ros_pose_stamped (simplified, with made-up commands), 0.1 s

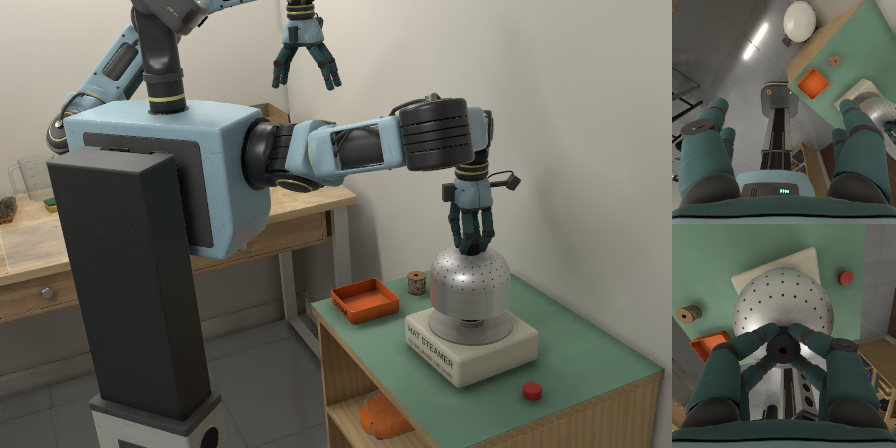R 290 -463 244, 0 0 -100, -82 -57 0, 8, tips 19 -12 130, 19 12 130, -19 13 130, -19 -14 130. L 473 -46 495, 0 0 -100, 0 -100 0, 112, tips 19 66 131, 19 -66 131, -19 -66 131, -19 66 131. Base. Camera -893 -774 813, 82 41 -39, 42 -91 -6
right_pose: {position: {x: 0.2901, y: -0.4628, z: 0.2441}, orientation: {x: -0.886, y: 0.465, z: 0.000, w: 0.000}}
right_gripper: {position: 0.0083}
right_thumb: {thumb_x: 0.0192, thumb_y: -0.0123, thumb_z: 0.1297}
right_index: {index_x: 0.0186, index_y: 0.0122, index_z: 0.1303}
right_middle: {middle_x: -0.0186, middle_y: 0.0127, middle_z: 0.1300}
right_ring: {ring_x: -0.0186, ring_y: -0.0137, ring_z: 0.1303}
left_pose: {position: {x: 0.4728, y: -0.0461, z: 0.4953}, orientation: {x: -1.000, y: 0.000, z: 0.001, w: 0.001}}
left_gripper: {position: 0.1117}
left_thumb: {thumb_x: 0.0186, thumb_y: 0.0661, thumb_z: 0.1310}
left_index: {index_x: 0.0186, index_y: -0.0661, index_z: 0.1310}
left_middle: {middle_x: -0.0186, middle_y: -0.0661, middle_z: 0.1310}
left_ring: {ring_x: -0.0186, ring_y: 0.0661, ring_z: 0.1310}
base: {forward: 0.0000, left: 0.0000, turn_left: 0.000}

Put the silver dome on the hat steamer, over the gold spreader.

right_pose: {position: {x: 0.2919, y: -0.4632, z: 0.2441}, orientation: {x: -0.885, y: 0.465, z: 0.000, w: 0.001}}
right_gripper: {position: 0.0000}
right_thumb: {thumb_x: 0.0181, thumb_y: -0.0030, thumb_z: 0.1257}
right_index: {index_x: 0.0186, index_y: -0.0056, index_z: 0.1223}
right_middle: {middle_x: -0.0186, middle_y: -0.0042, middle_z: 0.1221}
right_ring: {ring_x: -0.0186, ring_y: 0.0041, ring_z: 0.1223}
left_pose: {position: {x: 0.4731, y: -0.0464, z: 0.4951}, orientation: {x: -1.000, y: 0.000, z: 0.001, w: 0.000}}
base: {forward: 0.0001, left: 0.0002, turn_left: 0.000}
